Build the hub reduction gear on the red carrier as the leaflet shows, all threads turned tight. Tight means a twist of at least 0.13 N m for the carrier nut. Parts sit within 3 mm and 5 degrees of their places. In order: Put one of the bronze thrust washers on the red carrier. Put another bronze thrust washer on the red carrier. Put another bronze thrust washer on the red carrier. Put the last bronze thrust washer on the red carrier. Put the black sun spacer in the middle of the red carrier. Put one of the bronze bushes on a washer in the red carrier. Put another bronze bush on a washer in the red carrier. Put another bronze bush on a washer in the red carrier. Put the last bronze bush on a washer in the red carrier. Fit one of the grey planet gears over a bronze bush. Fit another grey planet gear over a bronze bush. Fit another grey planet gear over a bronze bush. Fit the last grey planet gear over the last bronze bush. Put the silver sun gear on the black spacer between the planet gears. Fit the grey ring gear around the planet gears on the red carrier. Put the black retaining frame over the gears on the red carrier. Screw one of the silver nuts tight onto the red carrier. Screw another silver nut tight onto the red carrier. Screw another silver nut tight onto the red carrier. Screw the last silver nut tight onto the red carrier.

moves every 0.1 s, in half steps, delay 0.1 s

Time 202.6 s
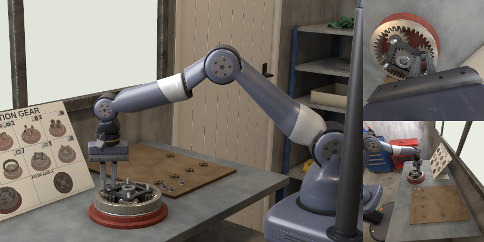C514 R452647636500600500400500506016e529555628

R501496501500612500500
R503496503501612501500
R501496501501610501500
R501498501500610500500
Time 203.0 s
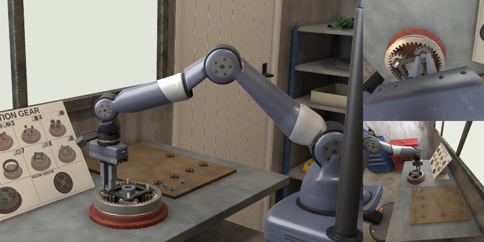C514 R452647636500600500438500578016e529555627

R501498501500608500500
R501498501500608500500
R501498501500610500500
R501498501500610500500
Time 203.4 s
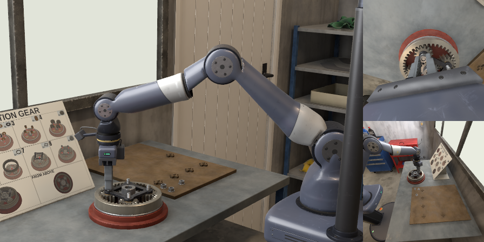C514 R452647636500600500515500599016e529555628

R501498501500612500500
R501498501500610500500
R501498501500610500500
R501498501500610500500
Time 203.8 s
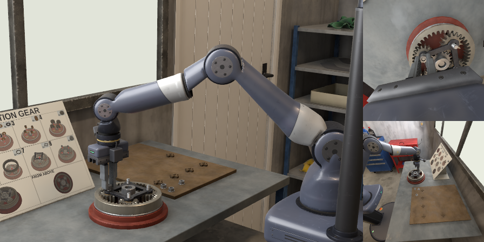C514 R452647636500600500583499555016e529555628

R501498501500610500500
R501498501500610500500
R501498501500610500500
R501498501500610500500
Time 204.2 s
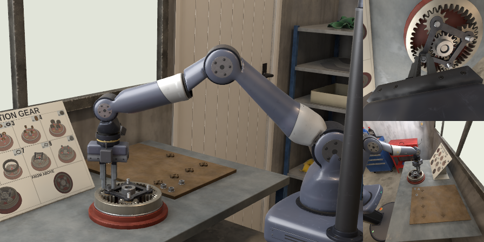C514 R452647636501600500597499474016e529555628

R501498501500608500500
R501498501500610500500
R501498501500610500500
R501496501500602500500
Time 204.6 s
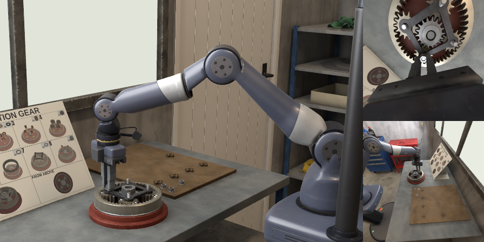C514 R452647636500600500546500411016e529555628

R501496501500564500500
R501496501500522500500
hold
hold
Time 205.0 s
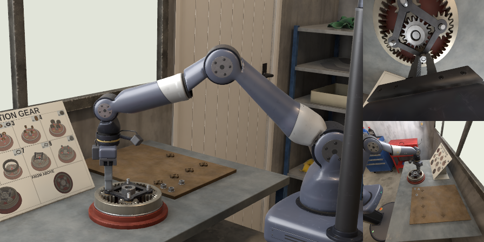C514 R452647636500600500509500400016e529555628

R501496501501488499511
R503498503500474500500
R504498501500456500500
R503498500500436500500
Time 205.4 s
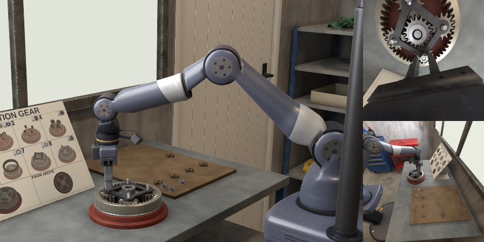C514 R452647636501600500522500402027e529555628

R501498499500412500500
R503498500500394500500
R503498500500386500500
R503498500500384500500
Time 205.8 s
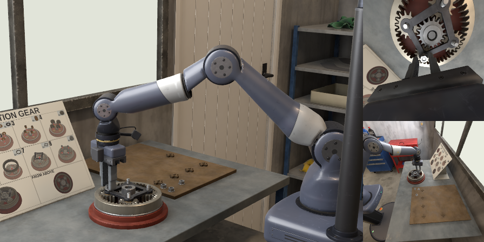C514 R452647636501600501580500440027e528555628

R503498500500382500500
R504498501500384500500
R503498500500382500500
R503498500499384499500
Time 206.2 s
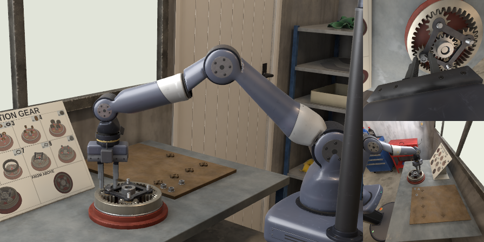C514 R452647636501600501597499524027e529555627

R503498500499382499500
R501498501500382500500
R503498500500384500500
R503498500500384500500
